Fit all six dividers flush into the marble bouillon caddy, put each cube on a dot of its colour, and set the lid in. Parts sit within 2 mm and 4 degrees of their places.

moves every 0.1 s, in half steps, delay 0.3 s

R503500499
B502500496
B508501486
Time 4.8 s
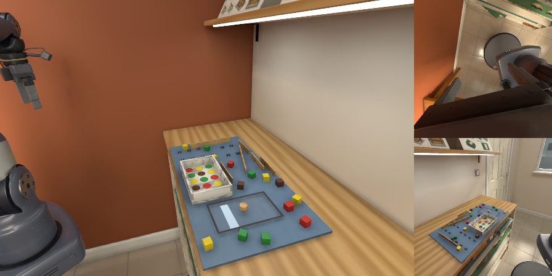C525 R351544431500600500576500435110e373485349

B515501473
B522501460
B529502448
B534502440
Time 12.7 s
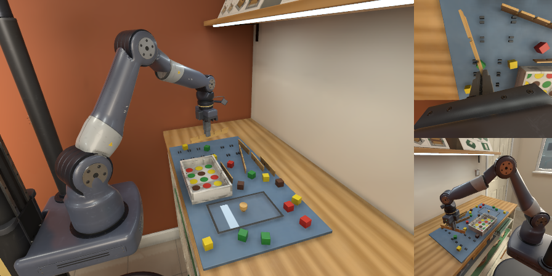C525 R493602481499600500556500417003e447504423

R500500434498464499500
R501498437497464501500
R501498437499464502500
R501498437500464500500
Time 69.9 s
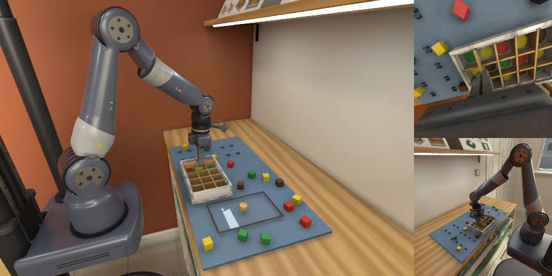C525 R486611438492600498527500404003e442493402

R500510500
R499510497
R499510497
R499510497
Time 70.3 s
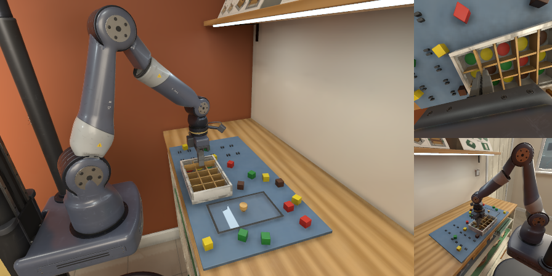C525 R487612438500600500527500404003e441492402

R498508499
hold
hold
R499502497500500500528
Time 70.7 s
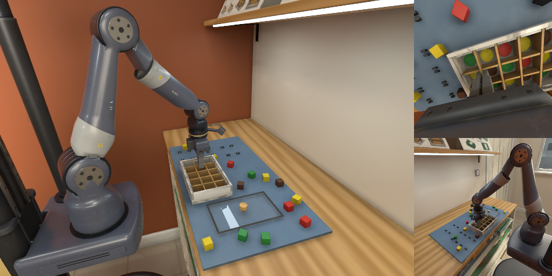C525 R487615438500600500527500404003e442493403

hold
hold
hold
hold
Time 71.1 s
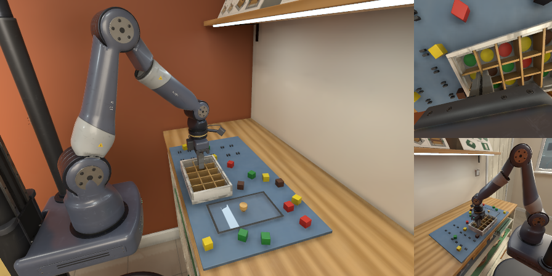C525 R486615438500600500527500404007e442493403

hold
R500494500
R500472500
R504452495500502500500
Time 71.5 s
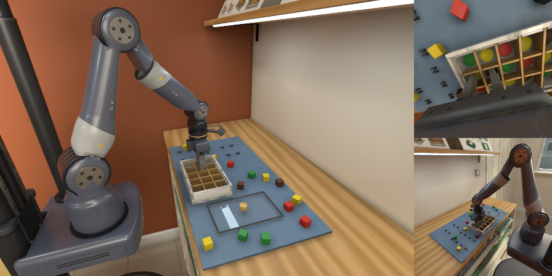C525 R486616438500600500527500404031e442493403

R526456475500512500500
R551474456500524500500
R572488445500532500500
R576496440500534500500
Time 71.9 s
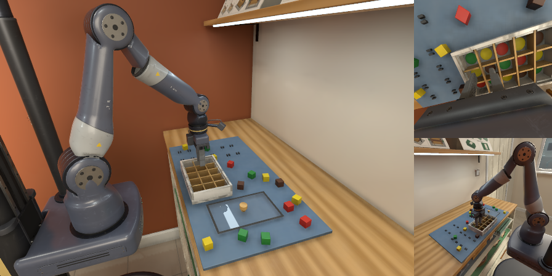C525 R488609437501600500525500403031e439492401

R579500439500534500500
R579500439500536500500
R573500443500532500500
R565500447498528499500
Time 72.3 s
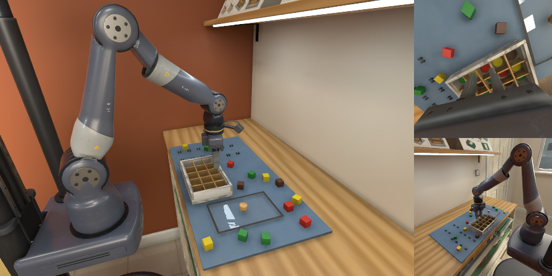C525 R503607425500600500502500400031e444492397

R548508460499522497500
R530516475501516498500
R515518488
R504518495
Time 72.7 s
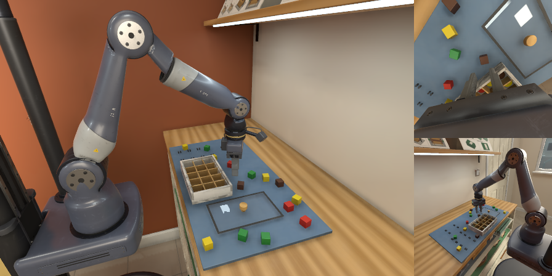C525 R519607413500600500479500402031e454496393

R498512499
hold
hold
hold
